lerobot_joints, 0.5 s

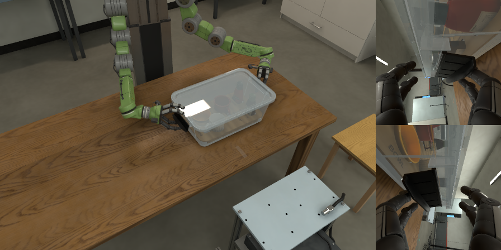R joints 8 20 36 30 109 -88 -66, 693 -42 890, 39 91 -14, 6 13 99, 89, tips 19 -53 147, 18 53 147, -18 52 147, -18 -53 147. L joints 53 11 46 30 114 -103 -60, 589 454 890, 83 -54 -14, -12 8 -99, 90, tips 18 53 146, 18 -53 146, -18 -53 146, -18 53 147. Torso joints 624. Base. Camera 1702 -340 1939, -66 22 -72, 32 95 0
{"right_j1.pos": 8.1, "right_j2.pos": 19.7, "right_j3.pos": 36.1, "right_j4.pos": 29.8, "right_j5.pos": 108.7, "right_j6.pos": -88.3, "right_j7.pos": -66.3, "right_grip.pos": 71, "right_thumb_x.pos": 18.6, "right_thumb_y.pos": -52.6, "right_thumb_z.pos": 146.6, "right_index_x.pos": 18.4, "right_index_y.pos": 52.6, "right_index_z.pos": 146.8, "right_middle_x.pos": -18.4, "right_middle_y.pos": 52.5, "right_middle_z.pos": 146.7, "right_ring_x.pos": -18.4, "right_ring_y.pos": -52.9, "right_ring_z.pos": 146.5, "left_j1.pos": 52.6, "left_j2.pos": 10.7, "left_j3.pos": 45.6, "left_j4.pos": 30.4, "left_j5.pos": 114.5, "left_j6.pos": -103.3, "left_j7.pos": -60.4, "left_grip.pos": 71, "left_thumb_x.pos": 18.1, "left_thumb_y.pos": 53.2, "left_thumb_z.pos": 146.2, "left_index_x.pos": 18.4, "left_index_y.pos": -52.8, "left_index_z.pos": 146.3, "left_middle_x.pos": -18.4, "left_middle_y.pos": -52.5, "left_middle_z.pos": 146.3, "left_ring_x.pos": -18.4, "left_ring_y.pos": 52.8, "left_ring_z.pos": 146.7, "t1.pos": 623.6, "forward.pos": 0.0, "left.pos": 0.0, "turn_left.pos": 0.0}

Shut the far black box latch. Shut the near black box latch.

{"right_j1.pos": 8.4, "right_j2.pos": 18.1, "right_j3.pos": 39.1, "right_j4.pos": 31.8, "right_j5.pos": 108.2, "right_j6.pos": -89.2, "right_j7.pos": -62.6, "right_grip.pos": 71, "right_thumb_x.pos": 18.5, "right_thumb_y.pos": -52.7, "right_thumb_z.pos": 146.6, "right_index_x.pos": 18.4, "right_index_y.pos": 52.4, "right_index_z.pos": 146.7, "right_middle_x.pos": -18.4, "right_middle_y.pos": 52.2, "right_middle_z.pos": 146.6, "right_ring_x.pos": -18.4, "right_ring_y.pos": -53.1, "right_ring_z.pos": 146.5, "left_j1.pos": 53.2, "left_j2.pos": 10.3, "left_j3.pos": 47.7, "left_j4.pos": 31.4, "left_j5.pos": 115.1, "left_j6.pos": -104.8, "left_j7.pos": -57.2, "left_grip.pos": 72, "left_thumb_x.pos": 18.1, "left_thumb_y.pos": 53.3, "left_thumb_z.pos": 146.1, "left_index_x.pos": 18.4, "left_index_y.pos": -53.0, "left_index_z.pos": 146.3, "left_middle_x.pos": -18.4, "left_middle_y.pos": -52.7, "left_middle_z.pos": 146.3, "left_ring_x.pos": -18.4, "left_ring_y.pos": 52.5, "left_ring_z.pos": 146.5, "t1.pos": 623.8, "forward.pos": -0.1, "left.pos": 0.1, "turn_left.pos": 0.0}
